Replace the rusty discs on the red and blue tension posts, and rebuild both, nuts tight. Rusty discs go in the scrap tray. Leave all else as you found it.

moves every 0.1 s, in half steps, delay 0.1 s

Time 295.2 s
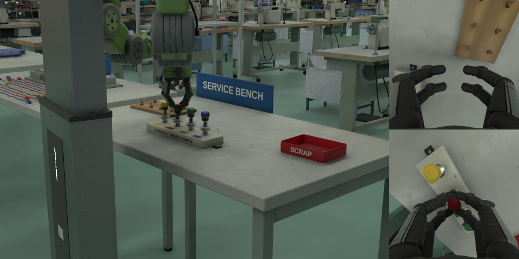C515 R485599695500600500599500517003t518491646i518510647m482508647r482492647e485544619 L479597755500600500559500581028t519522630i518478631m482478631r482522630e444552689

R499500498500524500500t500505500i500495500
R499500498500552500500t500512495i500483492m500481491r500518491
R499500498500584500500t500523487i500468480m500466479r500533479
R499500498502606499500t500524485i500466477m500464476r500536476
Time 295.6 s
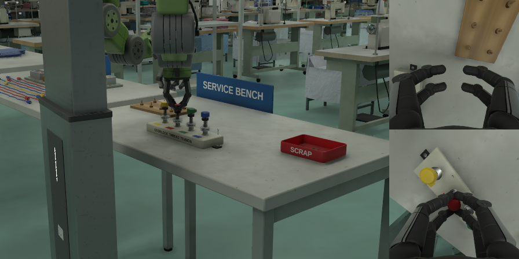C515 R485599696500600500600500498000t518494647i518507647m482506647r482494647e485545619 L479597755500600500559500581028t519522630i518478631m482478631r482522630e444552689

R499498498502614499500t500526483i500464474m500462472r500538473
R499498498500614500500t500527481i500463471m500460468r500538470
R499498498501614502500t499528480i500462469m500459466r500539468
R499498498502614499500
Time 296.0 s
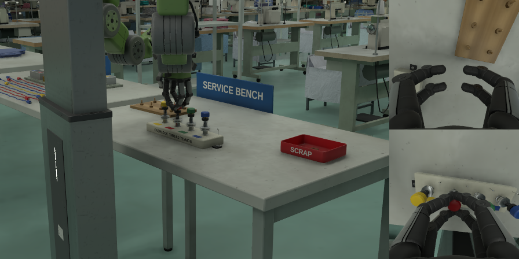C515 R485599696500600500569500428000t519497645i518503645m482504646r482497645e485548619 L479597755500600500559500581028t519522630i518478631m482478631r482522630e444552689

R499496498500616500500t499527481
R499496498500616500500
R499496498500614500500
R499496498500614500500
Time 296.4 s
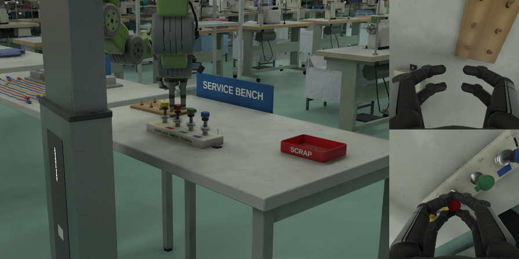C515 R485599696500600500483500401000t519497645i518503645m482504646r482498645e485553620 L479597755500600500559500581028t519522630i518478631m482478631r482522630e444552689

R499496498500614500500
R499496498500614500500r500539469
R499496496500616500500
R499496496500614500500
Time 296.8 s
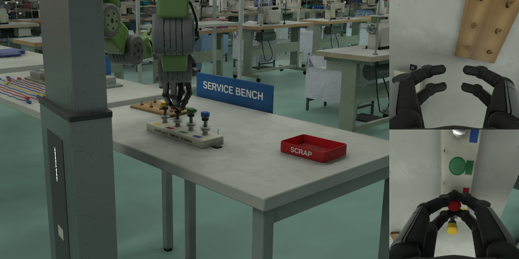C515 R485599696500600500416500445000t519497645i518504645m482504646r482498645e485556621 L479597755500600500559500581028t519522630i518478631m482478631r482522630e444552688

R499498498500614500500i500461469
R499496498500614500500
R499496498500614500500
R499496498500614500500
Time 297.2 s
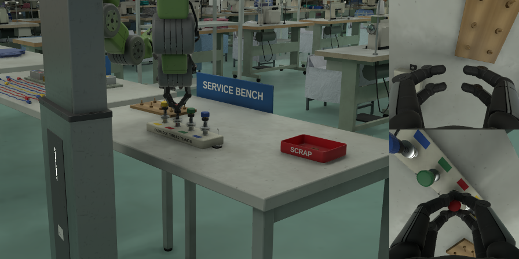C515 R485599696500600500401500514000t519497645i518504645m482504646r482498645e485558621 L479597755500600500559500581028t519522630i518478631m482478631r482522630e444552688

R499496498500614500500
R499496498500616500500m500458466
R499496498500614500500
R499496498500614500500
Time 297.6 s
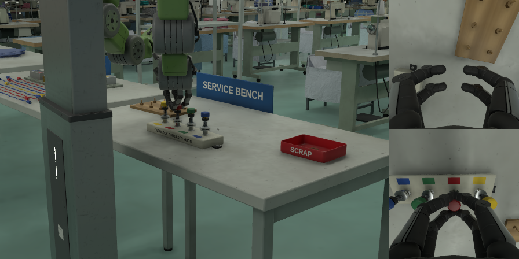C515 R485600696500600500452500588000t519496645i518504645m482505647r482498645e485561622 L479597755500600500559500581028t519522630i518478631m482478631r482522630e444552688

R499496498500614500500
R499496498500614500500e501502504
R499496498500614500500
R499496498502600499500t499525483i500465473m500461470r500534474
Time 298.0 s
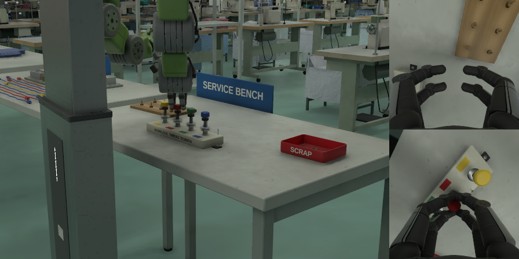C515 R485599696500600500532500595000t519496645i518504645m482505647r482499645e485562623 L479597755500600500559500581028t519522630i518478631m482478631r482522630e444552688

R499498498502572499500t499511492i500481487m500478485r500517488
Rt499494500i500504499m500502497r500494500
R499496498500492500500t499488501i500512501m500511499r500485502
R499496496500452500500t499488502i500514502m500513501r500485502
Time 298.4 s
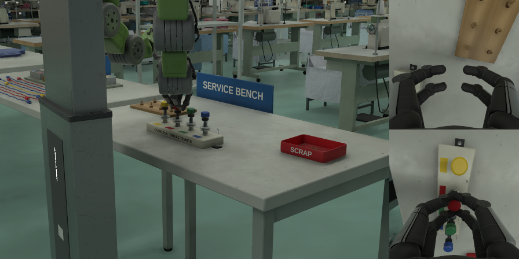C515 R485600696500600500567500574000t519494644i518504644m482505645r482497644e485563623 L479597755500600500559500581028t519522630i518478631m482478631r482522630e444552688

R499496496500416500500t500489502i500514502m500513502r500486502
R499500496500394500500t500496501i500506501m500505501
R499500496500386500500t500500501i500501500m500501500r500499500
R499500496499384498500t500502500m500499500r500502500
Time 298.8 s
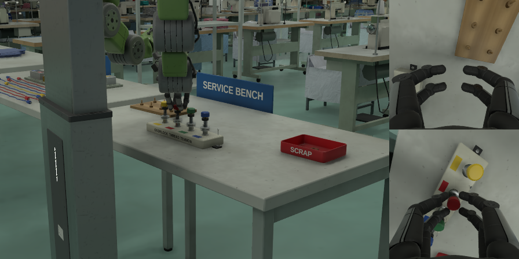C515 R485599696500600500512500599020t518482647i518518646m482517647r482482646e485562622 L479597755500600500559500581028t519522630i518478631m482478631r482522630e444552688

R499500496499384498500i500498500
R499500498500386500500m500499500
R499500498500386500500
R499498498500386500500
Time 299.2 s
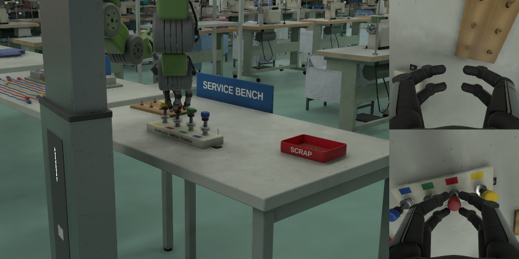C515 R485599696500600500443500582016t518484647i518516646m482517646r482484646e485560622 L479597755500600500559500581028t519522630i518478631m482478631r482522630e444552688

R499498496500386500500
R499498496500386500500
R499498498500386500500
R499498498500386500500
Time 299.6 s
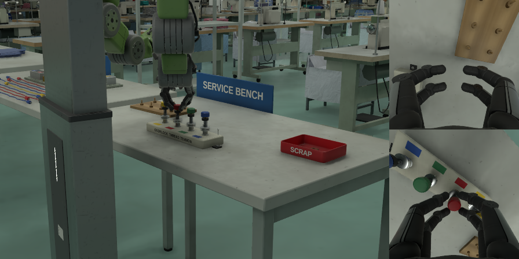C515 R485599696500600500400500503016t518484647i518516646m482516646r482484646e485557621 L479597755500600500559500581028t519522630i518478631m482478631r482522630e444552688

R499500498502386499500
R499500496502386499500
R499498496500384500500
R499498498499386498500
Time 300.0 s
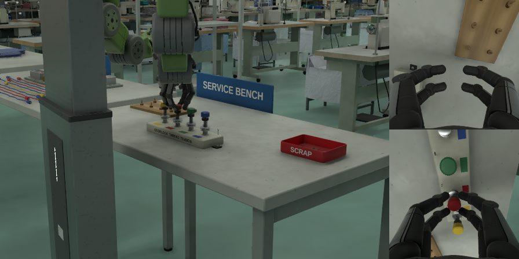C515 R485599696500600500430500429016t518484647i518516646m482516646r482484646e485554620 L479597755500600500559500581028t519522630i518478631m482478631r482522630e444552688

R499498498502386499500
R499500496500386500500
R499498496500386500500
R499498498500386500500
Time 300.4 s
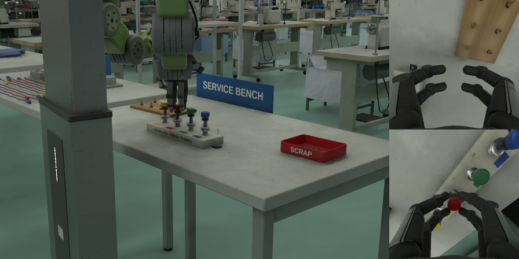C515 R485599696500600500505500400016t518484647i518516646m482516646r482484646e485551620 L479597755500600500559500581028t519522630i518478631m482478631r482522630e444552688

R499498498500386500500
R499498498502386499500
R499500496502386499500
R499500496500386500500
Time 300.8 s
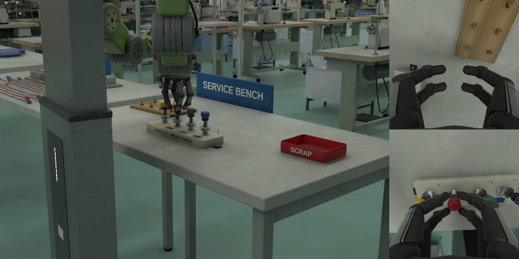C515 R485599696500600500570500428016t518484647i518516646m482516646r482484646e485549619 L479597755500600500559500581028t519522630i518478631m482478631r482522630e444552688

R499498498500386500500
R499498498500400500500t500505500i500496500m500495500r500504500
R499498498500430500500
R499500496500460500500t500505500i500496500m500495500r500505500
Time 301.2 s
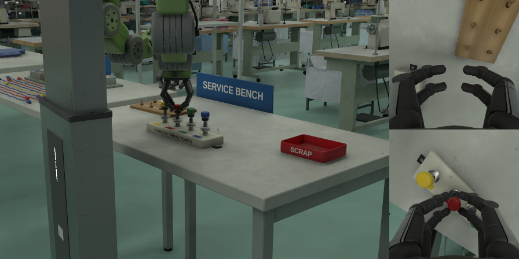C515 R485599696500600500600500505012t518486647i518514646m482514647r482485646e485545619 L479597755500600500559500581028t519522630i518478631m482478631r482522630e444552688

Rt500505500i500495500m500495500r500505500
Rt500505500m500495500r500505500
R499498498500500500500t500505500i500495500m500495500r500505500
Rt500504500i500495500m500495500r500505500
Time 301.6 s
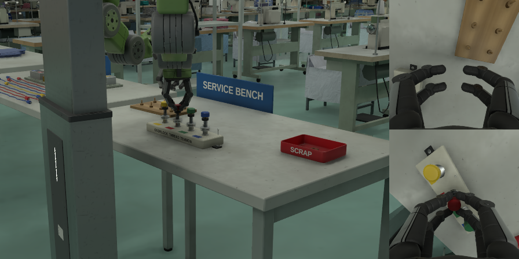C515 R484599696500600500599500517001t518492647i518510647m482509647r482491647e485545619 L479597755500600500559500581028t519522630i518478631m482478631r482522630e444552688

Ri500495500r500505500
R501500498500510500500t500514493i500482491m500481490r500519490
R501500498500524500500t500526485i500466478m500465477r500534477
R499500498502552499500t500528482i500463473m500463473r500537473
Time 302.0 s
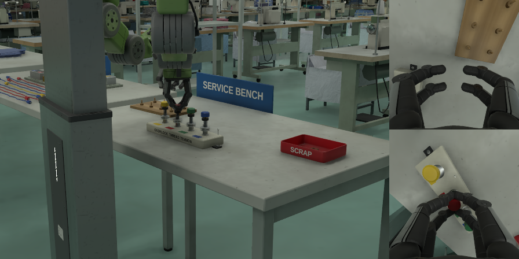C515 R485600696500600500600500509000t519495647i518506646m482504646r482496645e485545619 L479597755500600500559500581028t519522630i518478631m482478631r482522630e444552688

R499498498502584499500t500523486i500469480m500470481r500529481
R499496498500606500500t499522486i500469479m500469479r500530480e500496500 Le500502500
R499496498500614500500t499525483i500465475m500465475r500534476
R499498498500614500500t499528481i500462471m500462471r500537472
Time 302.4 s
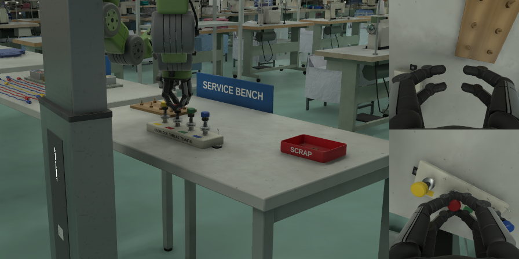C515 R485600696500600500582500443000t519497646i518505646m482504645r482497645e485546619 L479597755500600500559500581028t519522630i518478631m482478631r482522630e444552689

R499496498502614499500t499530479i500460469m500461469r500538470
R499496498500614500500i500461469
R499496498500614500500
R499496498500616500500
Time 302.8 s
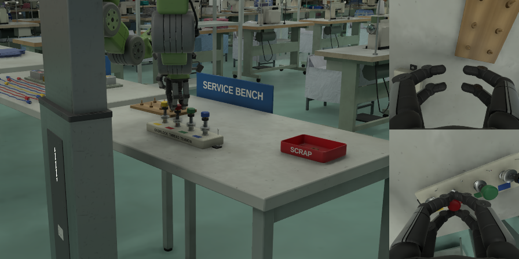C515 R485600696500600500515500401000t519497646i518505646m482504646r482498645e485550619 L479597755500600500559500581028t519522630i518478631m482478631r482522630e444552689

R499496498500616500500m500460468
R499496498500614500500
R499496496500614500500
R499496496500614500500
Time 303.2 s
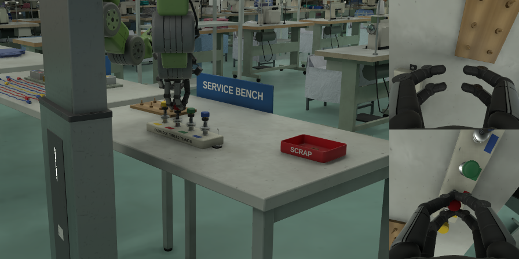C515 R485600696500600500437500422000t519497646i518505646m482504646r482498644e485553620 L479597755500600500559500581028t519522630i518478631m482478631r482522630e444552688

R499498498500614500500
R499498498500614500500
R499498496500616500500t499525484i500466476m500465475r500530479
R499498496500616500500t499522487i500470481m500469480r500526483
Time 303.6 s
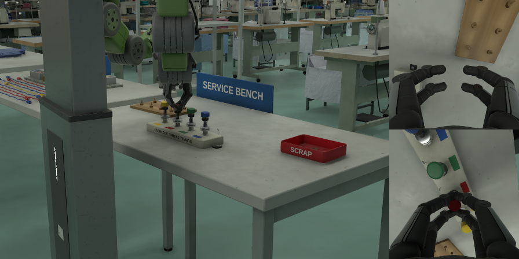C515 R485600696500600500401500483000t519496646i518505646m482505646r482499644e485555620 L479597755500600500559500581028t519522630i518478631m482478631r482522630e444552688

R499498496500614500500t499524485i500468479m500466477r500528481
R499498496500614500500i500468478m500465476
R499498496500616500500t499528482i500465474m500463472r500531477
R498498499500616500500t499530479i500462470m500459467r500534473
